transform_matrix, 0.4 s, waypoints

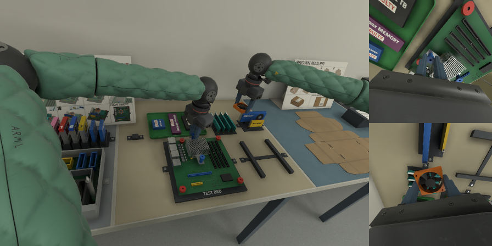R 813 -251 933, 0 0 -100, -94 -35 0, 59. L 706 13 879, 0 0 -100, -89 -45 0, 18. Base. Camera 208 247 1380, 72 -27 -64, -23 -96 14
right matrix: 0.351 -0.936 -0.003 0.813 -0.936 -0.351 0.000 -0.251 -0.001 0.003 -1.000 0.933; gripper: 0.059
left matrix: 0.452 -0.892 -0.004 0.706 -0.892 -0.452 0.004 0.013 -0.005 0.002 -1.000 0.879; gripper: 0.018
base: 0.000 0.000 0.000

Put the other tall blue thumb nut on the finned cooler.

right matrix: 0.351 -0.936 -0.003 0.812 -0.936 -0.351 -0.002 -0.251 0.001 0.003 -1.000 0.934; gripper: 0.053
left matrix: 0.615 -0.789 -0.006 0.706 -0.789 -0.615 0.004 0.013 -0.006 0.002 -1.000 0.879; gripper: 0.033
